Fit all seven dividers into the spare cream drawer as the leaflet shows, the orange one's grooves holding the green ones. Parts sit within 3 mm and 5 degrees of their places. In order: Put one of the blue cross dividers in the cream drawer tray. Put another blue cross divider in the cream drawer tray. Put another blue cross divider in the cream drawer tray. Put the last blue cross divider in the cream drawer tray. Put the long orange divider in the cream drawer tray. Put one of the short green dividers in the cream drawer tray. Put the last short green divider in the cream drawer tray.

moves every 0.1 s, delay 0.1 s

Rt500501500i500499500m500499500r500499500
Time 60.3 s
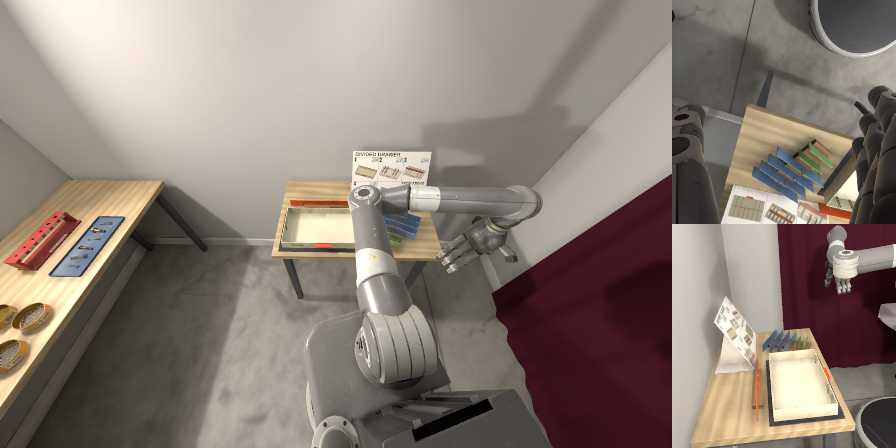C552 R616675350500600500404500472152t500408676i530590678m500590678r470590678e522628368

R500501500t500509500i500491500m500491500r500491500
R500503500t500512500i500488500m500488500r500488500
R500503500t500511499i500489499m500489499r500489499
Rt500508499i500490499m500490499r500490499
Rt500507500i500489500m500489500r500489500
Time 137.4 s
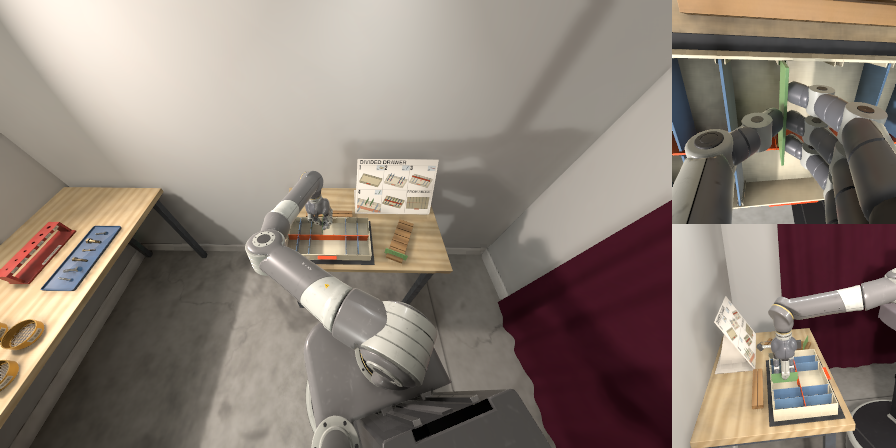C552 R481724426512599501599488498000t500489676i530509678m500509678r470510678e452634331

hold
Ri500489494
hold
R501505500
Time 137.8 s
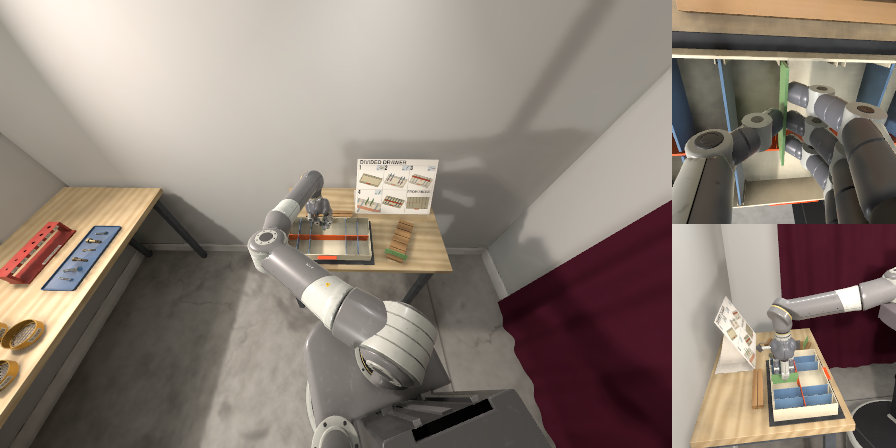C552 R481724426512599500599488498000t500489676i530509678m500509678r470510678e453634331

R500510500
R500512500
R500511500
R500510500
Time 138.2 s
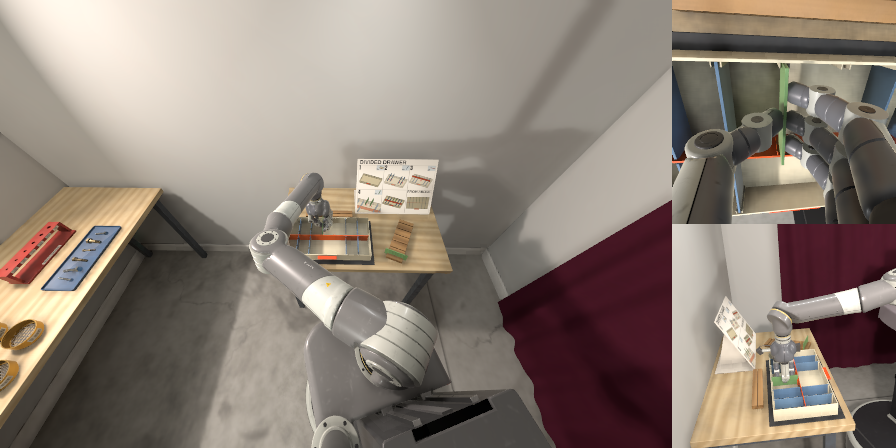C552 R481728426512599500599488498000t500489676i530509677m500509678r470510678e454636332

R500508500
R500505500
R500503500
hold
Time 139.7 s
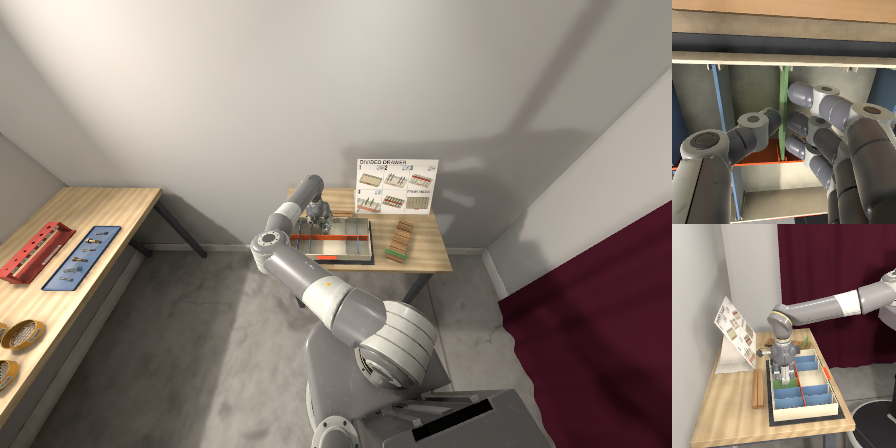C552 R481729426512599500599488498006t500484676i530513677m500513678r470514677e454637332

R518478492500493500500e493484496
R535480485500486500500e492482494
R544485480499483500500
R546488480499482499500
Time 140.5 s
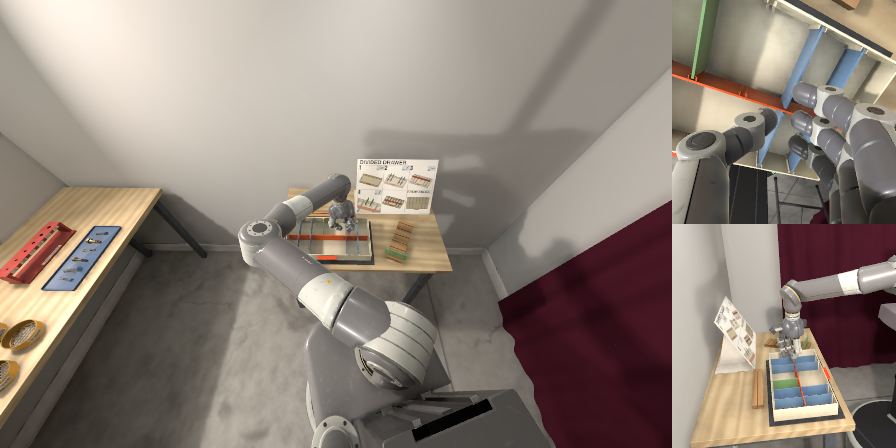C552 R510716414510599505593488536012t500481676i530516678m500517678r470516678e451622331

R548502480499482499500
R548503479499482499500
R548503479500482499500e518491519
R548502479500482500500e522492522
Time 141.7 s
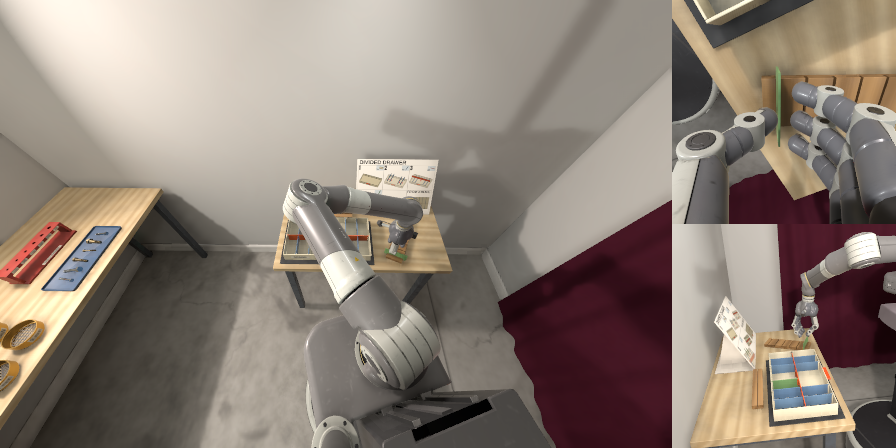C552 R568719389505599511542488590012t500481676i530516678m500517678r470516678e478610355

hold
hold
R503511499
R505522498
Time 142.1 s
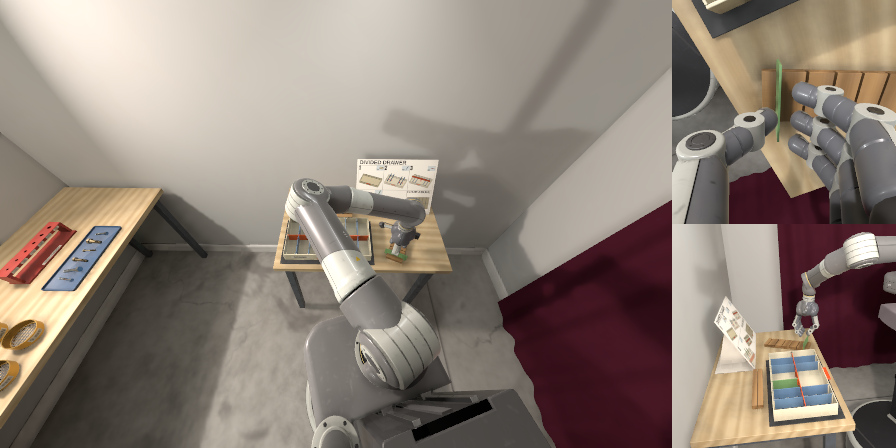C552 R569719388505599511541488590012t500481676i530516678m500517678r470516678e479610355

R505525498500499500500
R503521499e503517503
R501516499
R500511500
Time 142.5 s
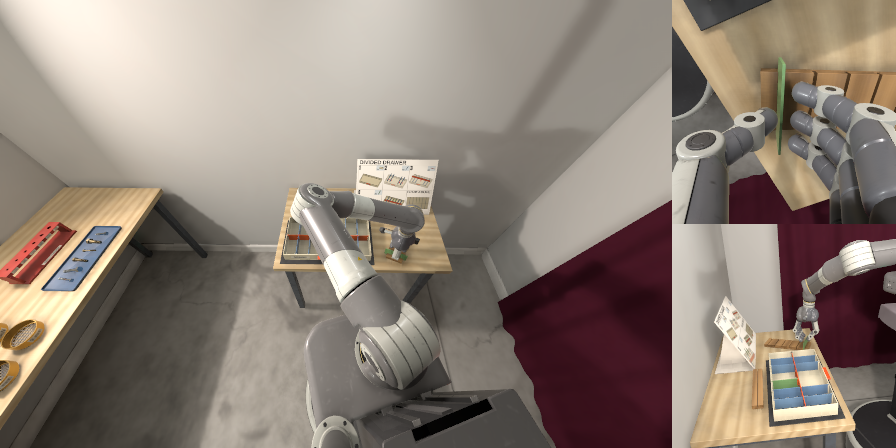C552 R571729388505599511541488591012t500481676i530516678m500517678r470516678e482618357

R500506500
hold
hold
hold
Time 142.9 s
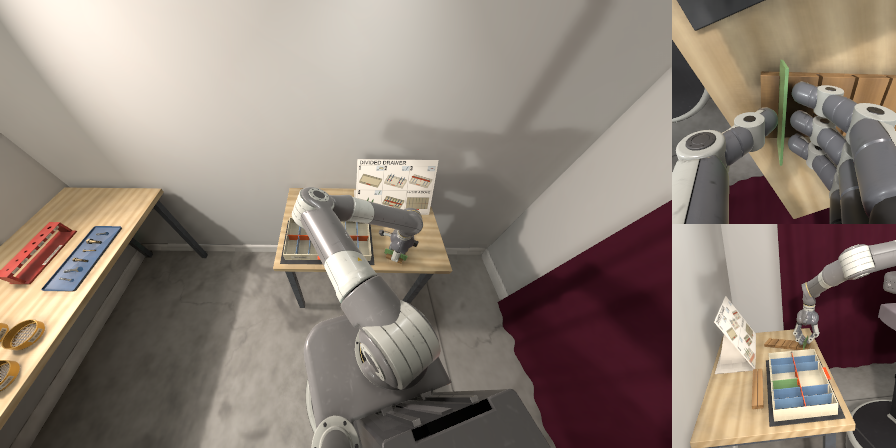C552 R571733388505599511541488591012t500481676i530516678m500517678r470516678e482620357

Rt500506500i500495500m500495500r500495500
hold
Rt500506500i500495500m500495500
Rt500506500i500495500m500494500r500495500
Rt500505500i500495500m500494500r500495500
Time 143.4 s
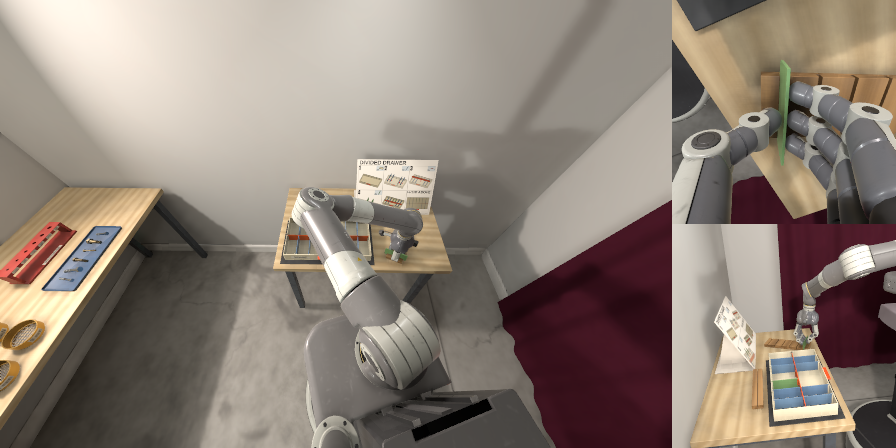C552 R571732388505599511541488591003t500486676i530512678m500513678r470512678e482620357

Rt500501500i500499500r500495500
R500495500t500509496i500496498m500496498r500497498
R500485500t500517491i500493496m500493496r500494496
R497473501500502500500t500523487i500489494m500490494r500492495
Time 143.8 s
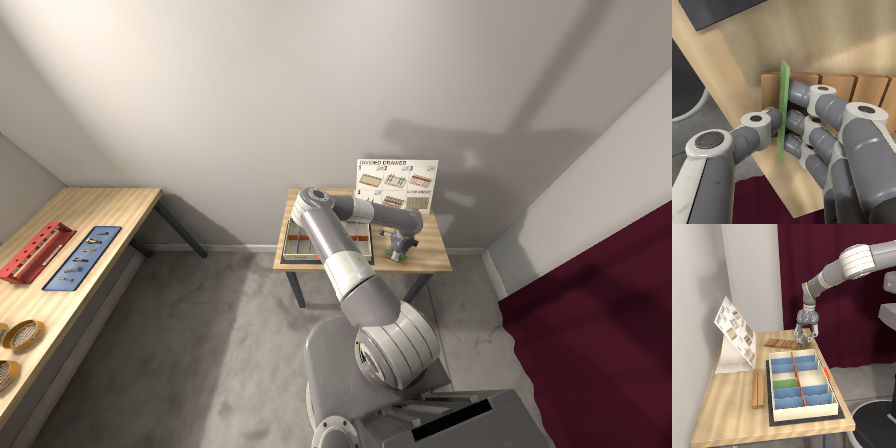C552 R571732388505599511541488591000t500487677i530510679m500509679r470509679e482619357

R492464503500504500500t500521489i500490495m500490495r500491496e488476492
R482465509500507501500t500521489i500489496m500489495r500490496e483479488
R473474514500512502500t500520490r500489496e478487485
R466484518500516502500
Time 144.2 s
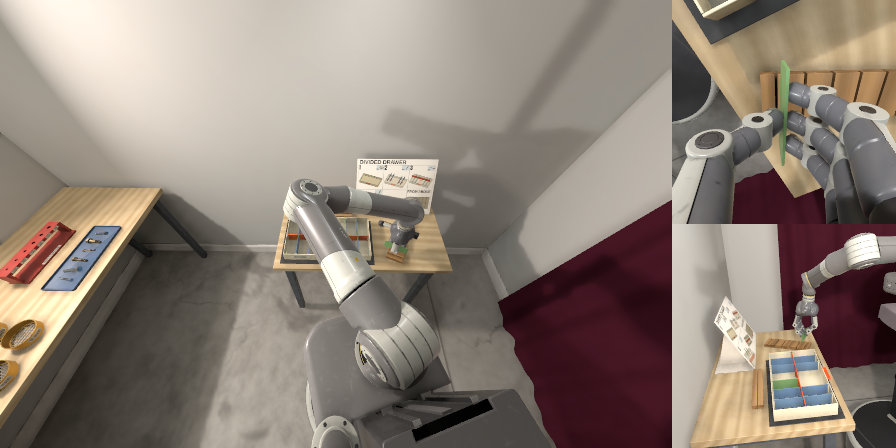C552 R567717390505599511546488588000t500489676i530509677m500510678r470510677e477609354

R463492519501517501500
R462496519501517501500
R462497519501517502500
R462498519502517502500e479510482
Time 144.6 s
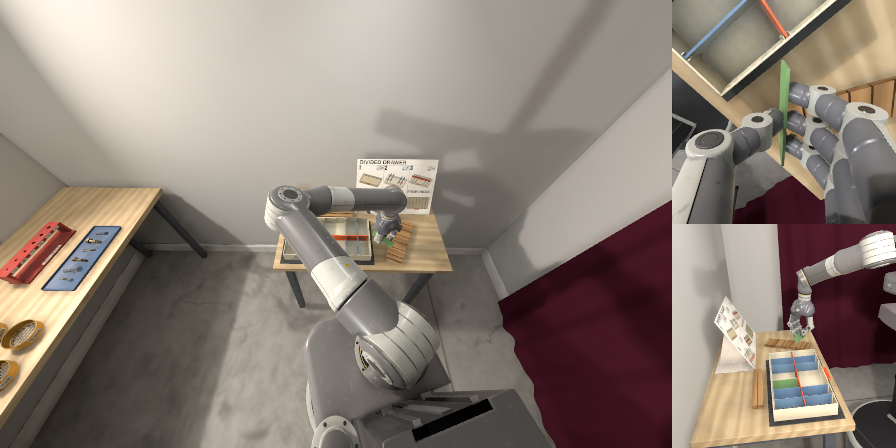C552 R551712398506599511567488573000t500489676i530509678m500510678r470510678e466609346

R462499519502516501500e479512481
R461500519502516501500e481513482
R461501519502517502500e483513485
R462503519502517502500e486515485
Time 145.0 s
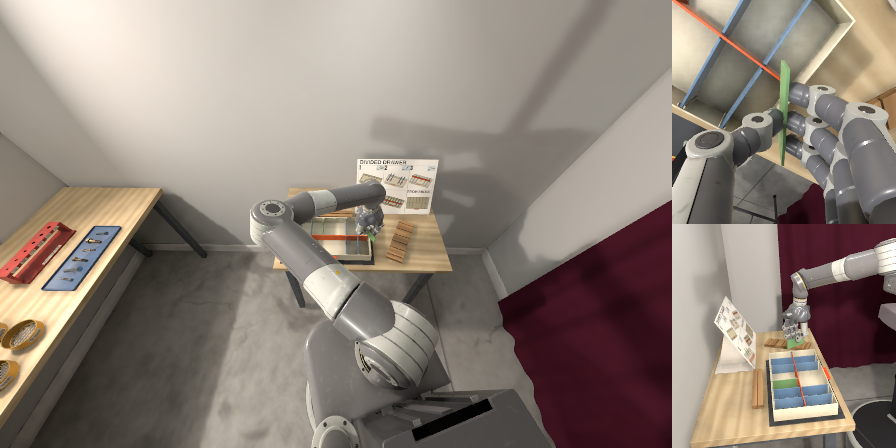C552 R534712407507599512584488553000t500489676i530509678m500510678r470510678e457614338

R462504519502517501500
R462504519502517501500
R463505519502517501500
R463504519502516501500
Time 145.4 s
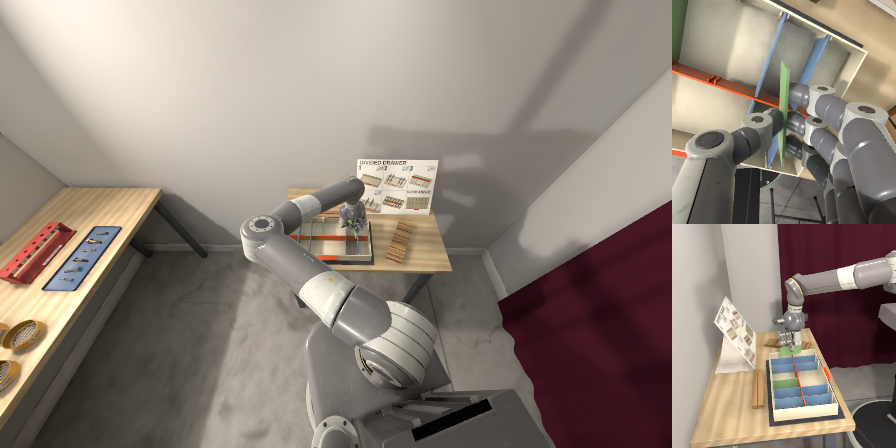C552 R517714415509599512595488529000t500489676i530509678m500510678r470510678e451621331

R464504517502516500500e495516492
R467504515502514500500e496516493
R474503513502511500500e498514495
R483502509502508501500e500507499
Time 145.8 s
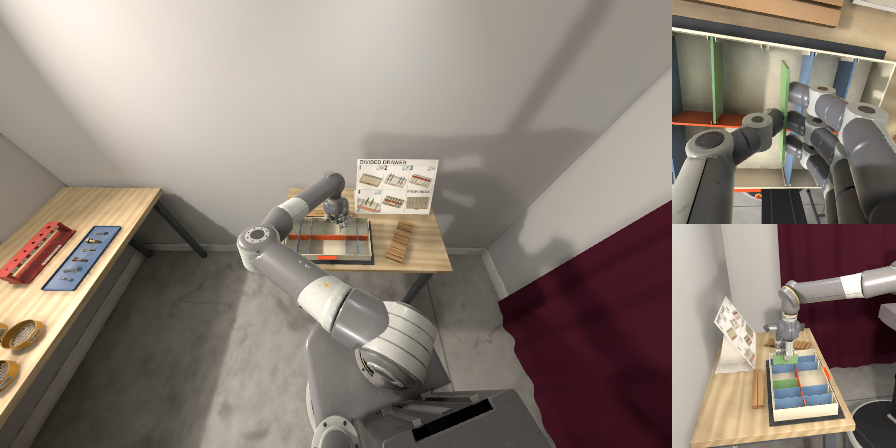C552 R501715423512599512599487505000t500489676i530509678m500510678r470510678e449627328

Re500501500
R499500501
hold
hold
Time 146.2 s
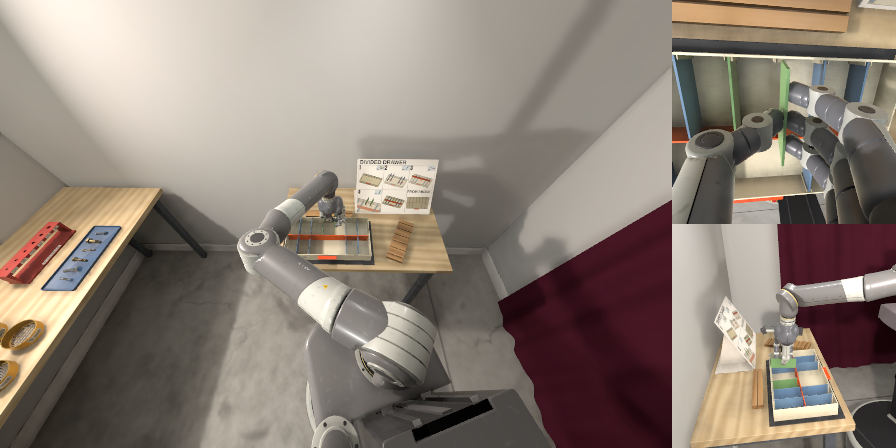C552 R496715425512598512599488497000t500489676i530509678m500510678r470510678e449629327

R500504500
R500508500500501500500
R500509500
R500508500
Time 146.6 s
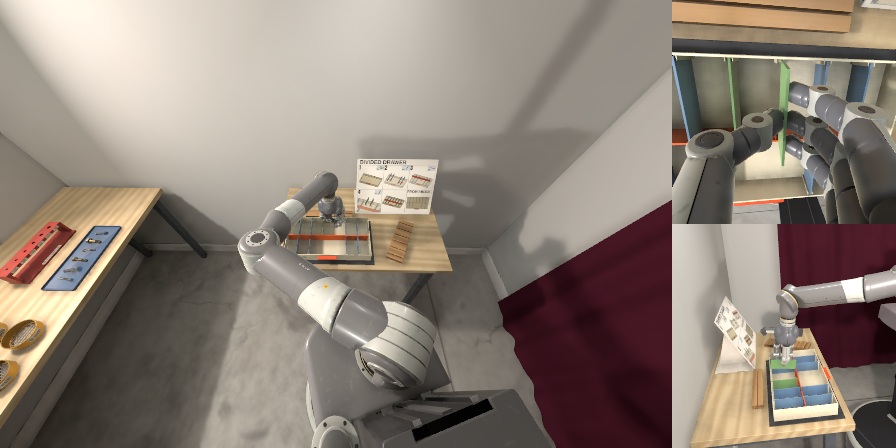C552 R496717425512598513599488497000t500489676i530509678m500510678r470510678e449630328

R500507500
R501506500
R501504499499500500500
R500503499
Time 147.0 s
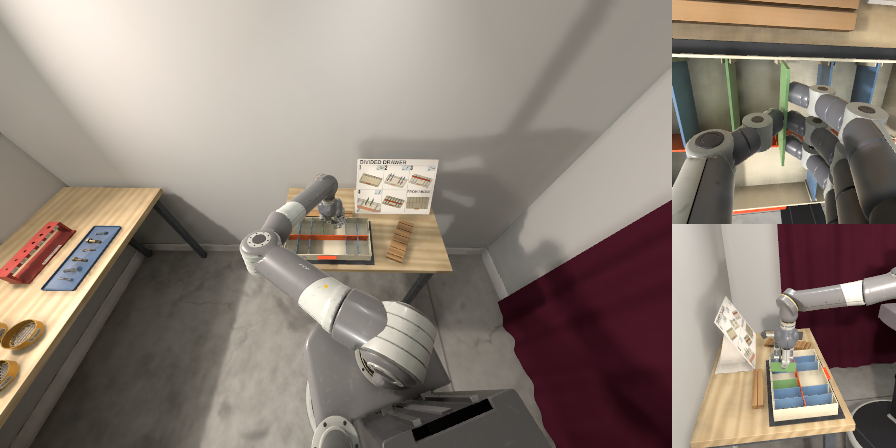C552 R496720425512598512599488497000t500489676i530509678m500510678r470510678e450632328

R500502500497500500500
R500503501496500500500
R500503502496500500500
R500504502495500500500
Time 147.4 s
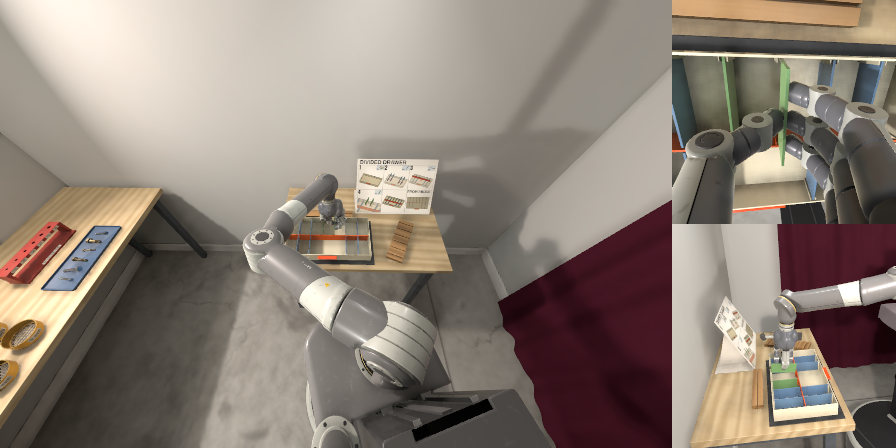C552 R496722425512599508599488497000t500489676i530509678m500510678r470510678e451631330

R500505503495500500500
R500506503495500500500
hold
R500500501499500500500
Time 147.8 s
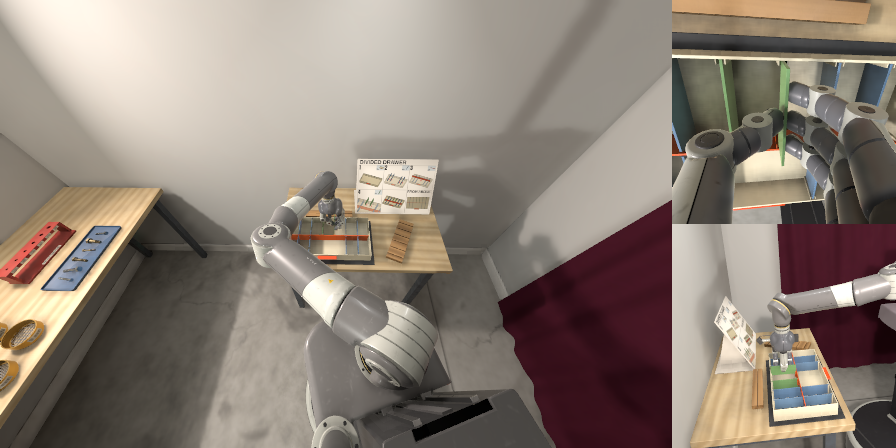C552 R496724426513599501599488498000t500489676i530509678m500510678r470510678e455632335

hold
hold
R500505500e501506500
R500510500e502510500
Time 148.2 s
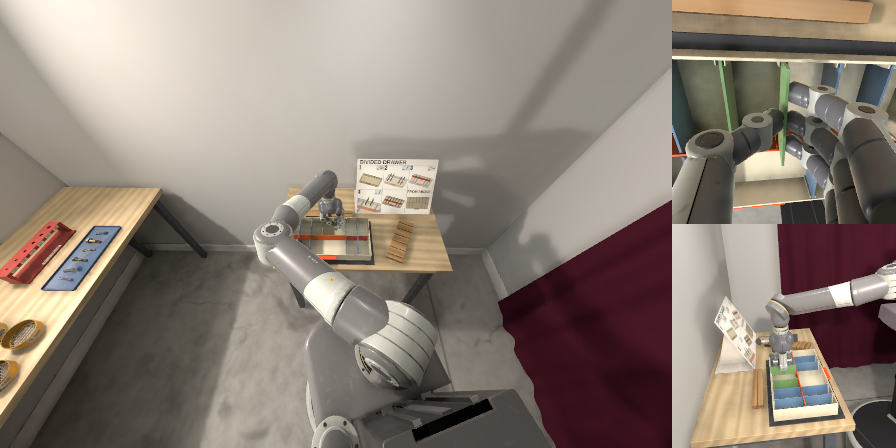C552 R496724426513599500599487498000t500489676i530509678m500510678r470510678e456632336

R501513500
R500513500
R500510500
R500507500
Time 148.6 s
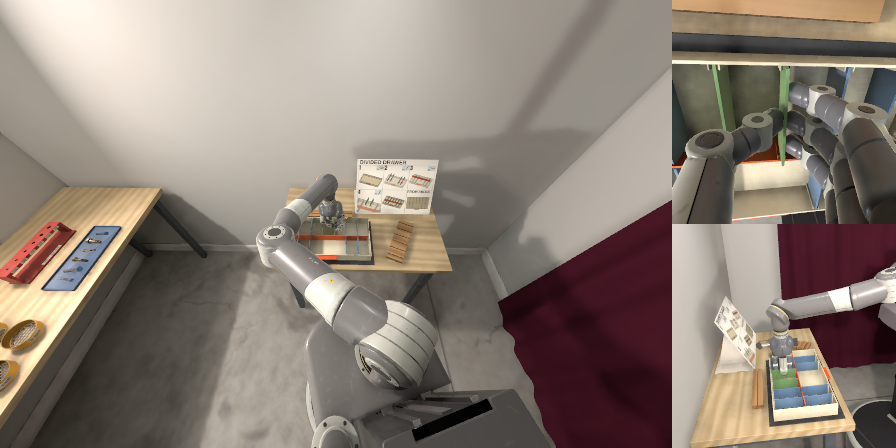C552 R496730426512599500599488498000t500489676i530509678m500510678r470510678e457636336

R500505500
R500503500
hold
R500501500
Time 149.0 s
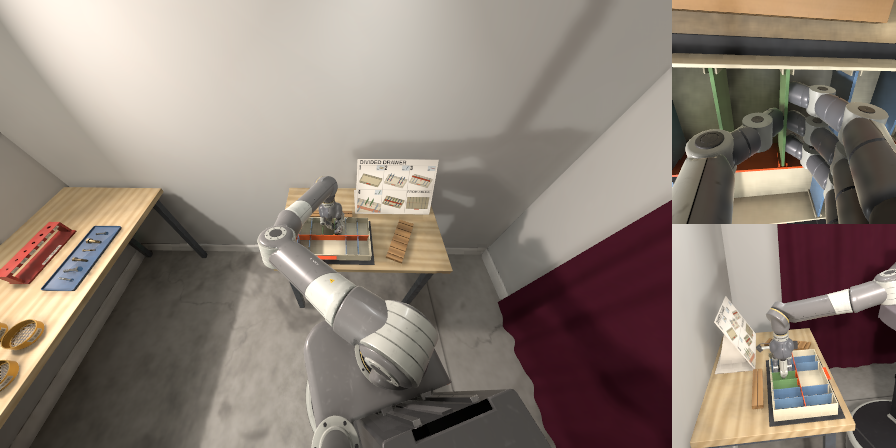C552 R496732426513599500599487498000t500489676i530509678m500510678r470510678e457637336

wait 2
Rt500510496i500494498m500494498r500494498
R500500500t500499500i500499500m500499500r500499500
R500499500t500499500i500501500m500502500r500502500
R500498500t500498500i500503500m500503500r500503500
R500494500t500497500i500504500m500504500r500504500
R500488500t500492500i500509500m500508500r500508500
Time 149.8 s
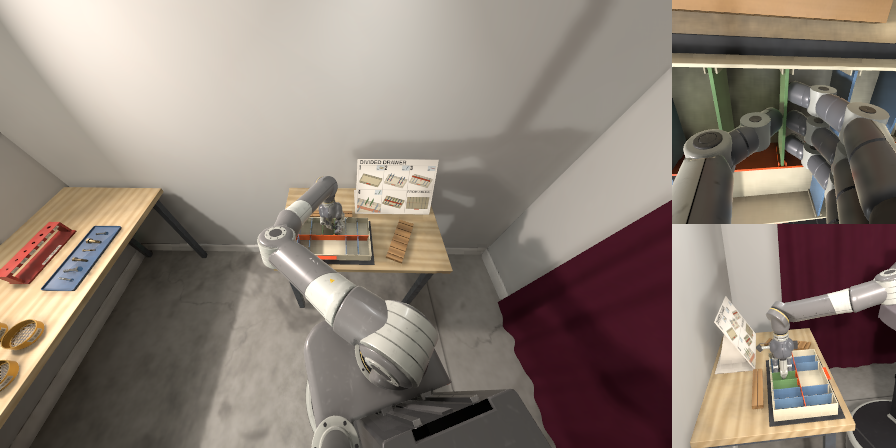C552 R496731426512599500599488498002t500487676i530511678m500512678r470512678e457637336

R500482500t500484499i500516500m500515500r500515500
R500476500m500514500e496487499
R500470504t500489500e499485503
R501465508r500504500e502482506
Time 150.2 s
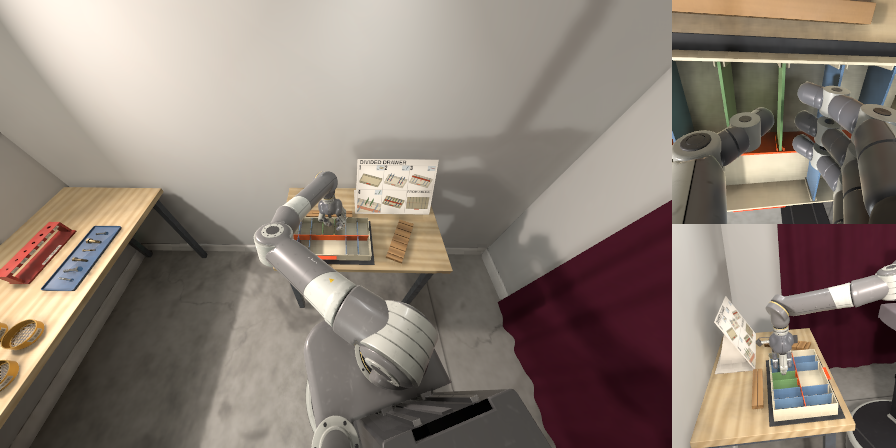C552 R496724426512599500599488498026t500475676i530524678m500524678r470524678e456632335

R501463510e503479506
R501462510t500499500e504479507
R500465509e505482508
R500471508
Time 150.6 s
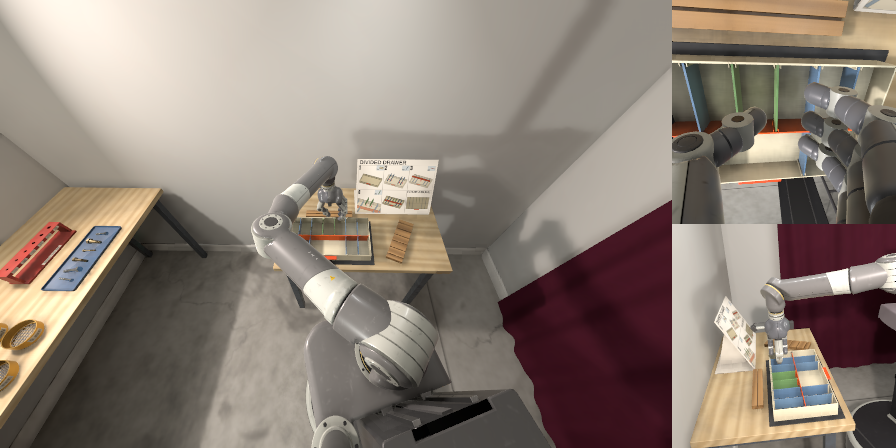C552 R496708430512599500599488498035t500470676i530528678m500528678r470528678e457623338

R500483505
hold
hold
hold
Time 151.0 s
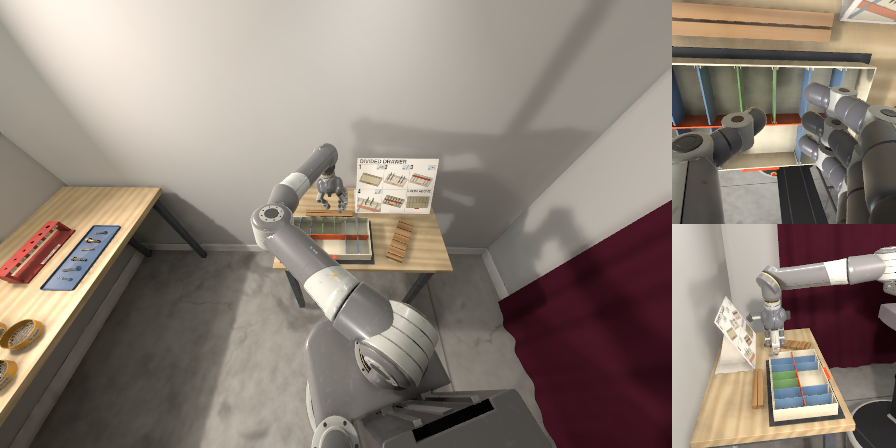C552 R496698433512599500599488498035t500470676i530528678m500528678r470528678e458618339

hold
hold
hold
hold
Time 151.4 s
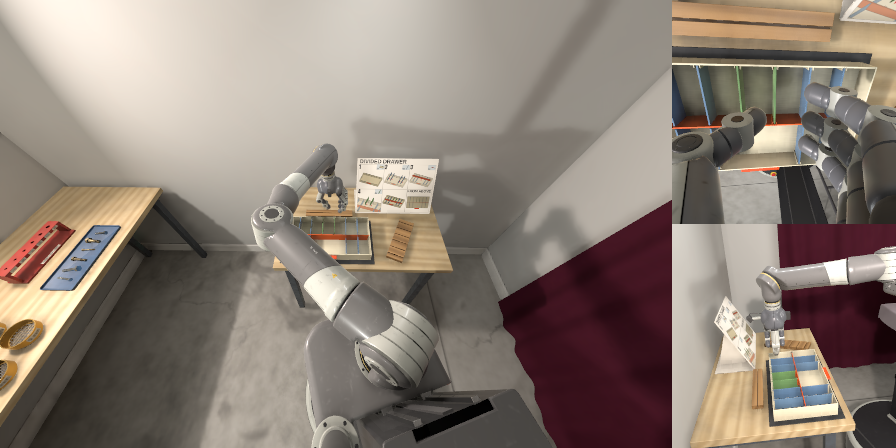C552 R496698433513599500599487498035t500470676i530528678m500528678r470528678e458618339

hold
hold
hold
hold
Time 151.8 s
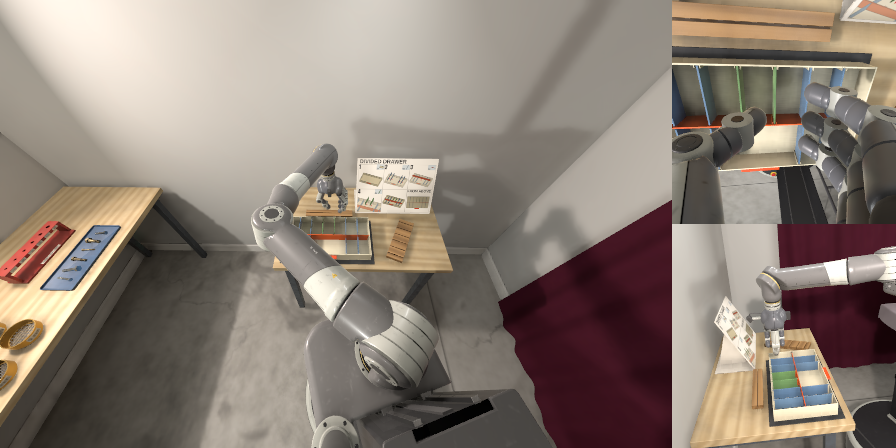C552 R496698433513599500599487498035t500470676i530528678m500528678r470528678e458618339

done
